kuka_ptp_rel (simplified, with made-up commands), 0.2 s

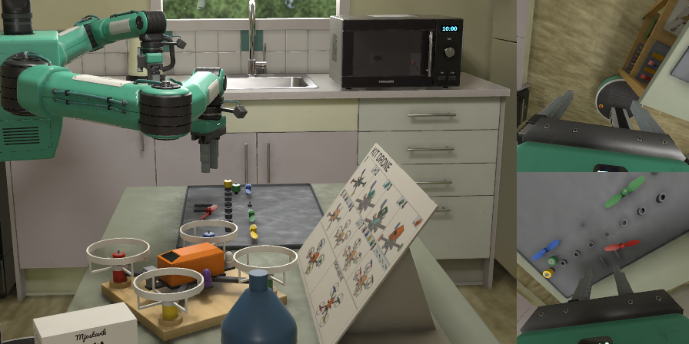R joints 85 50 -86 119 -92 92 104, 493 -205 901, -1 -1 -100, -57 -82 1, 39. L joints 108 65 -90 130 106 -97 66, 417 277 1023, 0 0 -100, 0 -100 0, 110. Torso joints 562. Base. Camera 158 -2013 1341, 24 94 -24, 97 -25 -1

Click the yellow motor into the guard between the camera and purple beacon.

R: PTP_REL {A1 -1.10, A2 -6.79, A3 -0.55, A4 -4.97, A5 -1.64, A6 -0.55, A7 1.78}
